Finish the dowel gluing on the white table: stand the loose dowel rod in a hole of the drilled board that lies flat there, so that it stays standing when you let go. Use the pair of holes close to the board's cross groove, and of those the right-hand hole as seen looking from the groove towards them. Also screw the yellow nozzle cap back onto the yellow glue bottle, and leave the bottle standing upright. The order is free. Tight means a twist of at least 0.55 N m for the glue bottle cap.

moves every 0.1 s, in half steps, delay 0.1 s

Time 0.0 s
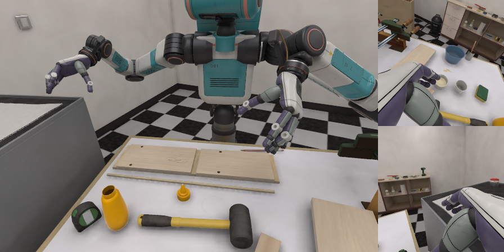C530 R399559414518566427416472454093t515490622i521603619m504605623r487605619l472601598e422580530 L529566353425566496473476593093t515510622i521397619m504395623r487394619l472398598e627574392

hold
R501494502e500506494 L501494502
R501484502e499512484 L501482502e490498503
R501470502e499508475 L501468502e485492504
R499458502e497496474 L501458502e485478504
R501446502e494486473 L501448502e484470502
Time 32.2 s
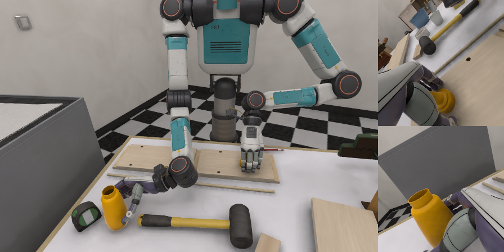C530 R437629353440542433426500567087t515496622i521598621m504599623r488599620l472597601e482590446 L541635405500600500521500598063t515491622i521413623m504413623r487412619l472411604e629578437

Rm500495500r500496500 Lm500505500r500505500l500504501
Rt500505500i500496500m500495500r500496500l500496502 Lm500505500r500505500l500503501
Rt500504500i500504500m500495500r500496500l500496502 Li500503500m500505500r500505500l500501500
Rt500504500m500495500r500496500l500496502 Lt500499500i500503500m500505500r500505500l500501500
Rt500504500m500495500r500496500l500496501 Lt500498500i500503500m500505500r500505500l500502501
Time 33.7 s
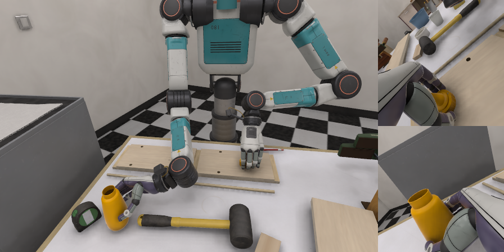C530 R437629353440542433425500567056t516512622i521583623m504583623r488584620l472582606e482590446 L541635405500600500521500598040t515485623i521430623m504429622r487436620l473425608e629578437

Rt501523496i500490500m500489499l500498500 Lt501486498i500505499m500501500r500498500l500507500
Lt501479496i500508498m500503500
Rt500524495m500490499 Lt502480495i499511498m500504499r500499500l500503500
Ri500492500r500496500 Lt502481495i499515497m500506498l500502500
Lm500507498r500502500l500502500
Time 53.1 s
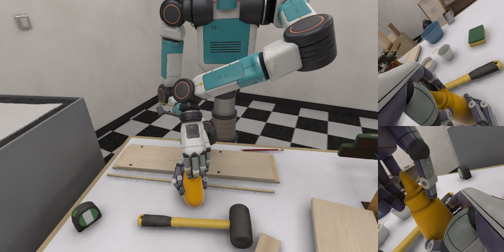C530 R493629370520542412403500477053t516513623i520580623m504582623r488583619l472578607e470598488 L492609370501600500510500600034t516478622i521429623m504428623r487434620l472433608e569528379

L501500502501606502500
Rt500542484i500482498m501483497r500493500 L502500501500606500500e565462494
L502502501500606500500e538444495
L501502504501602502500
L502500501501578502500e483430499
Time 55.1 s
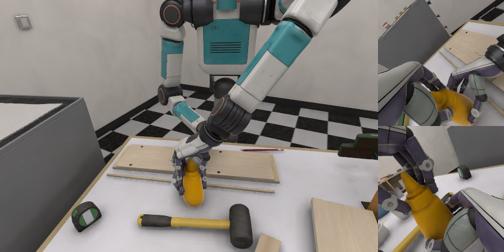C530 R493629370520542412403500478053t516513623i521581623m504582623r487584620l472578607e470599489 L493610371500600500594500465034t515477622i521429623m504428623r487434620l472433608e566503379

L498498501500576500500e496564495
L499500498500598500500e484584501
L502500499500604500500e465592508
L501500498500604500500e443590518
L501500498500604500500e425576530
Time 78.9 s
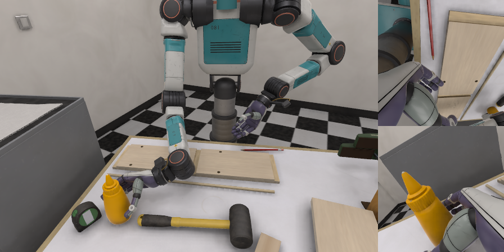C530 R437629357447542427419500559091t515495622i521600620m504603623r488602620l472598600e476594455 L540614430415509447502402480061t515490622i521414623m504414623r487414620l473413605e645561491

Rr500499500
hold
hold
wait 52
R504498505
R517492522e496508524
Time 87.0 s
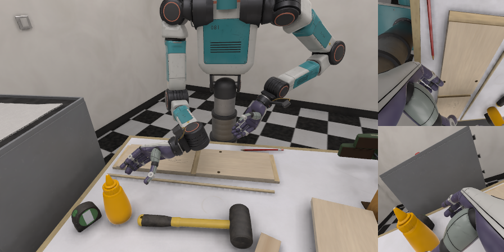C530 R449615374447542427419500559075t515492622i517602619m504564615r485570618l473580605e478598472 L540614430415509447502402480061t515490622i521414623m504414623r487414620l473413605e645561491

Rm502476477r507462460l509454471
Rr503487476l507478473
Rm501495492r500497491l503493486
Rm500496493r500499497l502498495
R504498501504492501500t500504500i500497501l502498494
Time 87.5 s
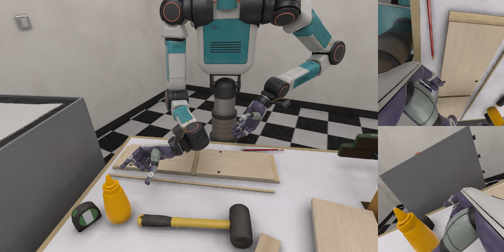C530 R449615374447542427419500559065t515490622i515604618m506537589r492532579l480533575e478598472 L540614430415509447502402480061t515490622i521414623m504414623r487414620l473413605e645561491

R512496505513480502500t500507500i500494502
R515494510520472503500t500510500i500491503l501500497
R517492510522470504500t500510500i500490503
R517492508522470504500t500510497i499490498
R517494508522470504500t500511489i500490491
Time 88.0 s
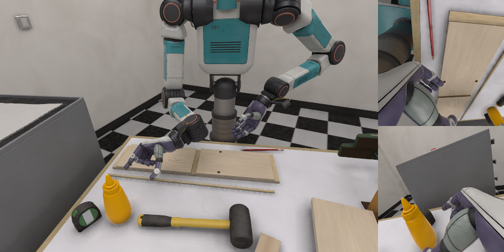C530 R454614376463554424408489537045t515503622i515591622m506536587r492532578l482532571e472599480 L540614430415509447502402480061t515490622i521414623m504414623r487414620l473413605e645561491

R517494508522470504500t500510487i500490486e463494523
R517494508522470504500t501509488i502490486
R516492506522470504500t502509493i502490492
R518492505522468504500t502509495i502490497
R517492508522468504500t501510497i501491499
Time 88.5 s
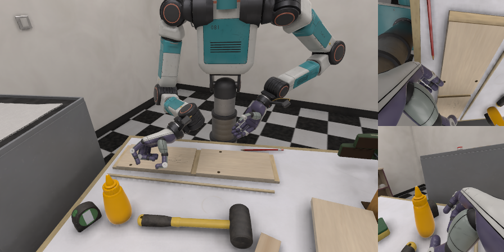C530 R460613378482568429402481506021t517519606i517575606m506536587r492532578l482532571e463597486 L540614430415509448502402480061t515490622i521414623m504414623r487414620l473413605e645561491

R517494508522470504500t500510498
R516494506520470505500t500503499i500494499e459488503
R518492505520470505500t500501499e458486500
R518492505522470504500t501500500e462486496
R518492505522470504500t500502500i500499500
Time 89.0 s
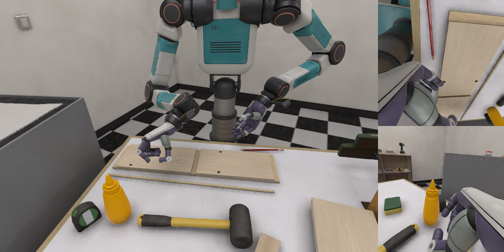C530 R465611380498581442406479474010t517526604i518566605m506536587r492532578l482532571e453594487 L540614430415509447502402480061t515490622i521414623m504414623r487414620l473413605e645561491

R518494505522470504500t500500499i500498500
R518494505521470502500t500504499i501495498m500500498r500499497l501500498
R518494505521470502500t500502500i500500499m500501500r500500499l501500500
R518496505522470504500i500501500m500500501
R520500505522470504500l500500501
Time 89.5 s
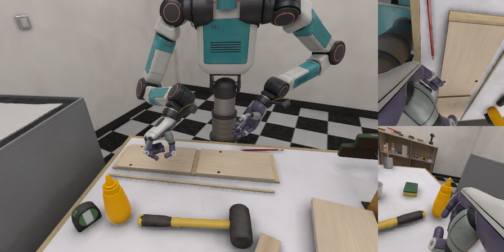C530 R470611382508592461418484445006t517530604i518565604m506536586r492531578l482532570e445590484 L540614430415509447502402480061t515490622i521414623m504414623r487414620l473413605e645561491

R522502504524470504500e470484475
R520504505522470504500
R522506504522468504500
R524510505521468502500
R524512505521470502500
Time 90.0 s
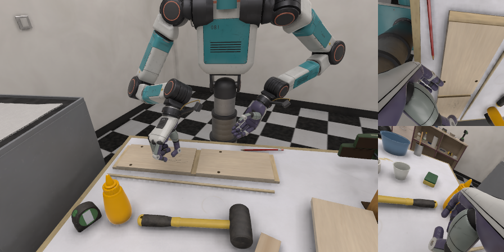C530 R477613384513598484439495421006t517530604i518565605m506536587r492532578l482532570e439586477 L540614430415509447502402480061t515490622i521414623m504414623r487414620l473413605e645561491

R524514505522470504500
R524514505522470504500
R524514505522470504500
R526516505522470504500
R524518505521472502500
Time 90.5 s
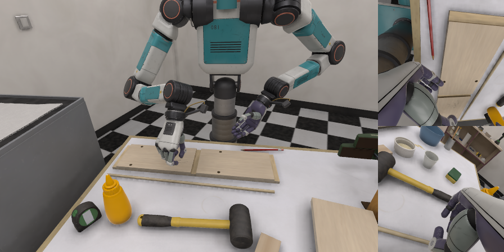C530 R484617386510599508463511408006t517530604i518565605m506536587r492532578l482532570e438584469 L540614430415509447502402480061t515490622i521414623m504414623r487414620l473413605e645561492

R523524506520476503500
R518530503515480502500
R513538502511484501500
R509546502507488502500
R507554502504492501500e504504501
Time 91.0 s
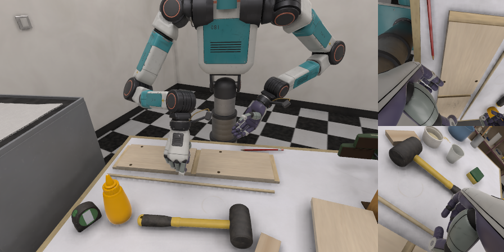C530 R488627388505597522479523405006t517530604i518565605m506536587r492532578l482532570e439585465 L540614430415509447502402480061t515490622i521414623m504414623r487414620l473413605e645561492

R505544503
R501520502500500500500
R500504500500500500500
hold
hold
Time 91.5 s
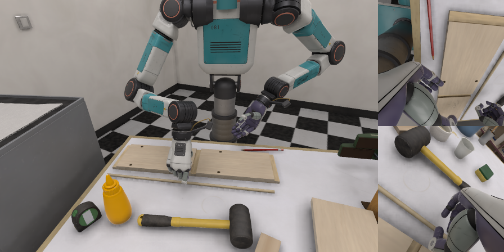C530 R488633388505597524481524405006t517530604i518565605m506536587r492532578l482532570e440585466 L540614430415509447502402480061t515490622i521414623m504414623r487414620l473413605e645561491

hold
R500514500
R500530500
R501536502
R500534500
R499532498496500501500
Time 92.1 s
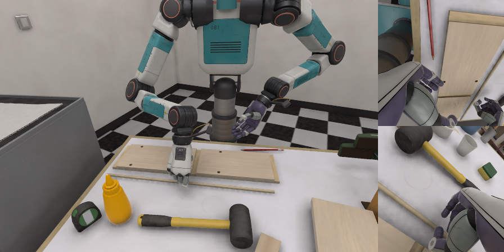C530 R488639388505597524481524405006t517530604i518565605m506536587r492532578l482532570e441586467 L540614430415509447502402480061t515490622i521414623m504414623r487414620l473413605e645561491

R498528499490500503500
R497518497482500503500
R498510494474500505500
R500508494473500506500
R500506492476500505500
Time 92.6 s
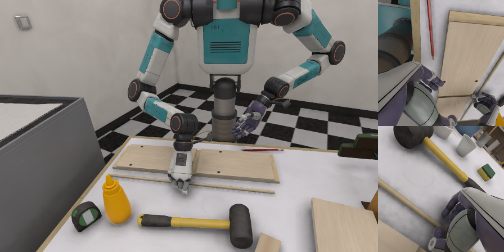C530 R488644386501600509481509402006t517530604i518565604m506536587r492532578l482532570e442588473 L540614430415509447502402480061t515490622i521414623m504414623r487414620l473413605e645561491

R498504494486500502500i499502501
hold
R500502500i499503502
Rt500502500i500500501
Rt500505500i500497501
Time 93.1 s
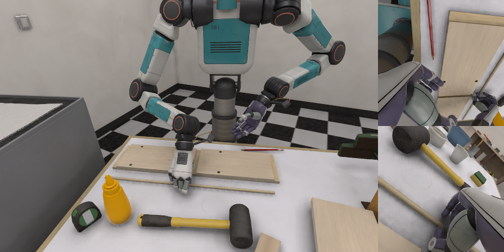C530 R488645385500600500481500402005t517530604i518564604m506536587r492532578l482532570e442588475 L540614430415509447502402480061t515490622i521414623m504414623r487414620l473413605e645561491

Ri500496500
Rt500504500
Rt500503500i500496500
R501502502500500500500i500496500
Rt500502500i500496500
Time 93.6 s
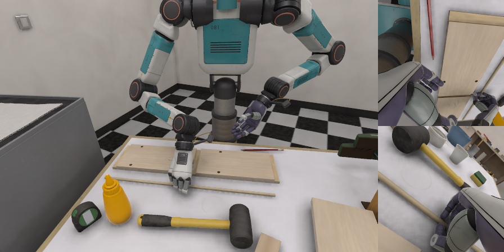C530 R488645384500600500481500402000t517536604i519558604m506536587r492532578l482532570e442588475 L540614430415509447502402480061t515490622i521414623m504414623r487414620l473413605e645561491

Ri500500501
Rt500501499i500498499m500500499r500499499l501500499
Rt501502498i501497498m500498496r500499496l502499496
hold
Rt501503499i501496498m500498496r500499496l502499496
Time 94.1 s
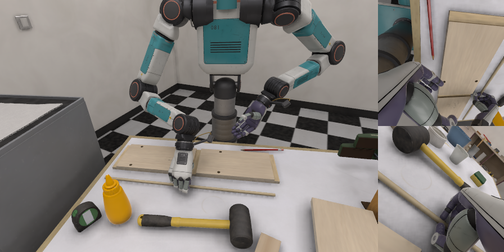C530 R488645385500600500481500402000t518537603i519557603m506535584r492531575l483531567e442588475 L540614430415509447502402480061t515490622i521414623m504414623r487414620l473413605e645561491

Rt500503499m500498496r500499496l501499496
Rm500498496r500499496l501499496
Rm501499496r500499496l501500497
Rm501499496r500499496l501500497
Rm500499496r500499496
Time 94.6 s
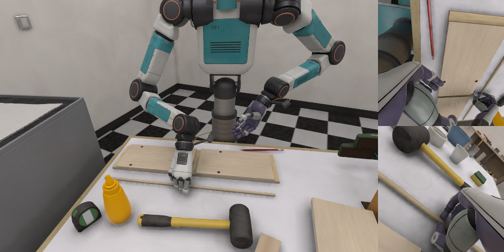C530 R488645385500600500481500402000t518538603i520557603m507532578r492529570l483530562e442588475 L540614430415509447502402480061t515490622i521414623m504414623r487414620l473413605e645561491

hold
Rm500500497r499500497l500501499
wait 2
R500494500m500501498r500500497
R500486500
R499482498
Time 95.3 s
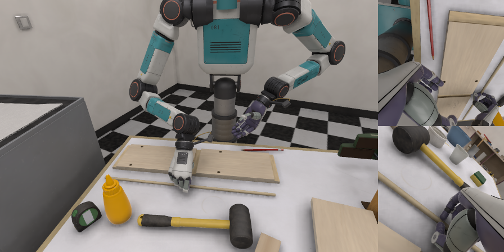C530 R488644385500600500481500402000t518538604i520556603m507533573r492529566l483531559e442588475 L540614430415509447502402480061t515490622i521414623m504414623r487414620l473413605e645561491

R499478498
R500462500e487492491
R500446500e485488490
R503438503501500498500t500504498i500496499r500501498e485490492
R508438506502498493500e485490492
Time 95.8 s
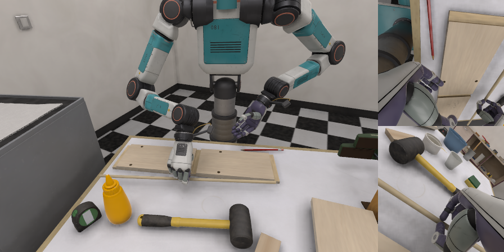C530 R488632385501600500481500402000t518538604i519556603m507533572r492529566l483531559e439586473 L540614430415509447502402480061t515490622i521414623m504414623r487414620l473413605e645561491

R520438511502494487500
R528436517503490482500
R535436521504488478500
R540436524505486474500
R542436523506486471500
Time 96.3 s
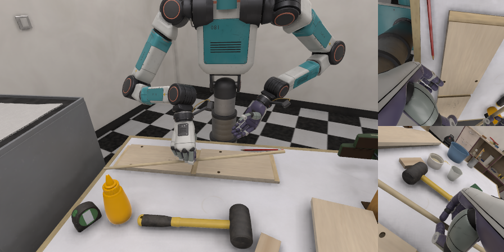C530 R497615390518598504490506401000t517538604i519556604m507533572r492530566l483531559e435584473 L540614430415509447502402480061t515490622i521414623m504414623r487414620l473413605e645561491

R543436525506486471500
R545436525506486471500
R545434525504488472500
R543436525504486472500
R543438525506486471500
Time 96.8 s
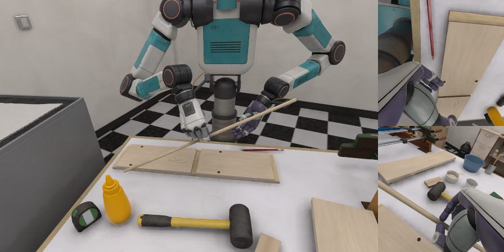C530 R510597397542590512505511401000t517538604i519556604m507533572r492530566l483531559e434582471 L540614430415509447502402480061t515490622i521414623m504414623r487414620l473413605e645561491

R542438523506486471500e498496486
R544436523506486471500e499498484
R544436523504486472500
R545438525504486472500
R545438525506486469500
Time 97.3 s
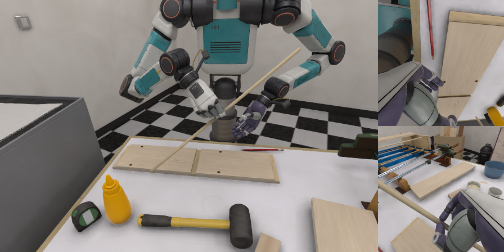C530 R522580404562575523521512403000t517538604i519556604m507533572r492530566l483531559e435582467 L540614430415509447502402480061t515490622i521414623m504414623r487414620l473413605e645561491

R544438523506486469500
R544440523504488472500
R542446523505488474500
R540454524505488476500
R539464520504490478500
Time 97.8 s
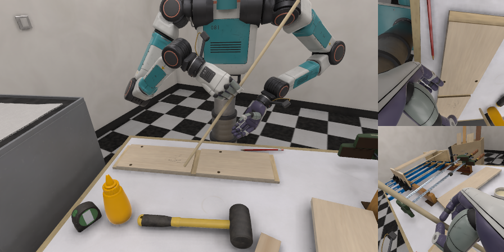C530 R535564410576555535536509407000t517538604i519556604m507533572r492530566l483531559e441585462 L540614430415509447502402480061t515490622i521414623m504414623r487414620l473413605e645561491

R537476519503490480500
R532486518503492482500
R530498516502494485500
R527506515502494487500
R527516513501494489500
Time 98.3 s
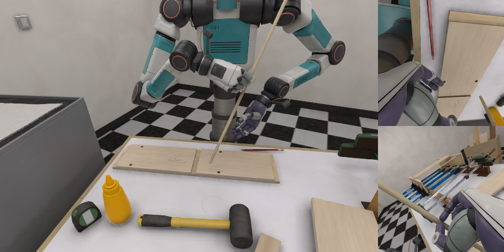C530 R544560415581542542544505410000t517538604i519556604m507533572r492530566l483531559e447589465 L540614430415509447502402480061t515490622i521414623m504414623r487414620l473413605e645561491

R522520512502496491500
R513514509
hold
hold
hold
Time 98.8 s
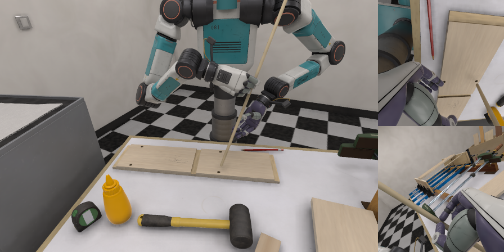C530 R547563417581539543545504411000t517538604i519556604m507533572r492530566l483531559e449591468 L540614430415509447502402480061t515490622i521414623m504414623r487414620l473413605e645561491

hold
hold
R500510500502502499500
R500518500506502498500
R500518500
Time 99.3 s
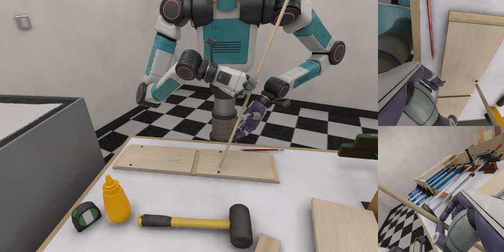C530 R547565417582537543545506411000t517538604i519556604m507533572r492530566l483531559e449591470 L540614430415509447502402480061t515490622i521414623m504414623r487414620l473413605e645561491

R500512500502500499500
R500510500
R500508500
R498508501
R498508501
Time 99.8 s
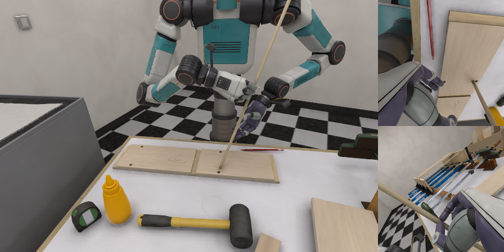C530 R547568417582537544545506411000t517538604i519556604m507533572r492530566l483531559e449591471 L540614430415509447502402480061t515490622i521414623m504414623r487414620l473413605e645561491

R501504502
hold
hold
hold
R500494500
R500488500
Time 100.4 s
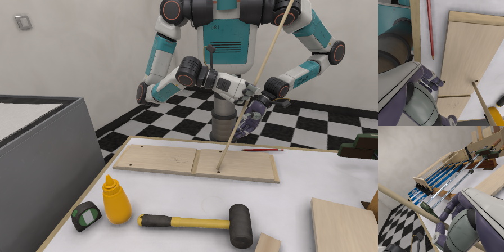C530 R547568417582537544545506411000t517538604i519556604m507533572r492530566l483531559e449591472 L540614430415509447502402480061t515490622i521414623m504414623r487414620l473413605e645561491

R503486495
R507490490
R509492487
R509492487
R506494492
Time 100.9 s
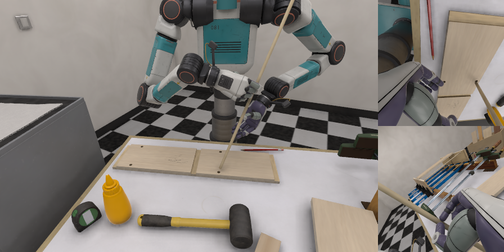C530 R548566414582537544545506411000t517538604i519556604m507533572r492530566l483531559e451591467 L540614430415509447502402480061t515490622i521414623m504414623r487414620l473413605e645561491

hold
hold
Rt501505497
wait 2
R496502499
R491504496
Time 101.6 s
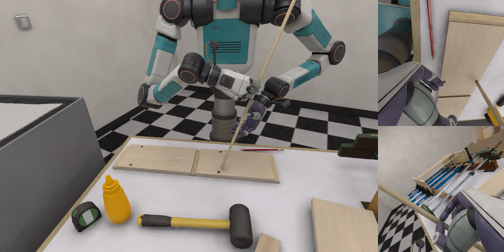C530 R549565414582537544545506411000t517538604i519556604m507533572r492530566l483531559e451591467 L540614430415509447502402480061t515490622i521414623m504414623r487414620l473413605e645561491

R488506495
R489506497
R493504498
R496504499
R498506499
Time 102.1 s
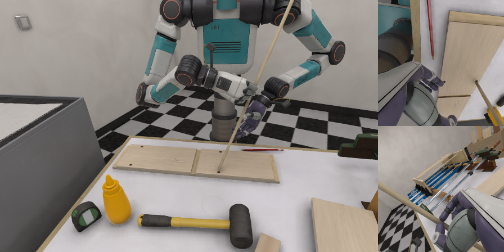C530 R546567413582537544545506411000t517538604i519556604m507533572r492530566l483531559e449591468 L540614430415509447502402480061t515490622i521414623m504414623r487414620l473413605e645561491

R500508500
R500508500
R500508500
Re506504507
hold
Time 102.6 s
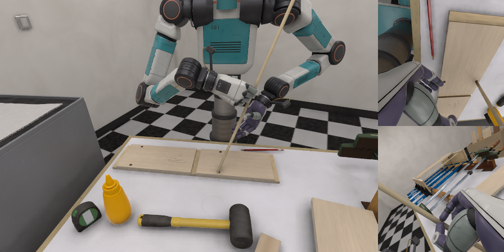C530 R546569413582537544545506411000t518538604i519556604m507533572r492530566l483531559e450591469 L540614430415509447502402480061t515490622i521414623m504414623r487414620l473413605e645561491

hold
R500496500
R501494498
hold
hold
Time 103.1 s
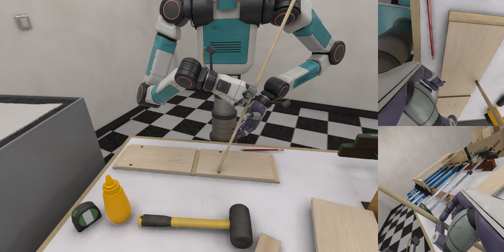C530 R546569412582537544545506411000t518538604i519556604m507533572r492530566l483531559e450591469 L540614430415509447502402480061t515490622i521414623m504414623r487414620l473413605e645561491

hold
R506498505
R510500507
R508502506
R503506503
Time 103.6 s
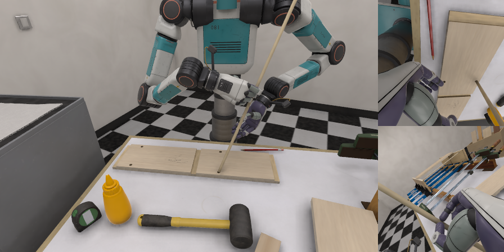C530 R548569413582537544545506411000t518538604i519556604m507533572r492530566l483531559e451592469 L540614430415509447502402480061t515490622i521414623m504414623r487414620l473413605e645561491

R501508502
R500508500
R500506500
R498506501
R499504502
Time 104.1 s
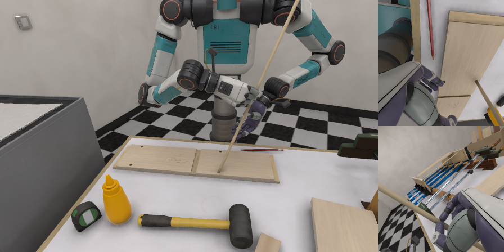C530 R548571413582537544545506411000t518538604i519556604m507533572r492530566l483531559e451592470 L540614430415509447502402480061t515490622i521414623m504414623r487414620l473413605e645561491

hold
R500502500
hold
R498500499
R490494495503500495500
R480490489505500490500
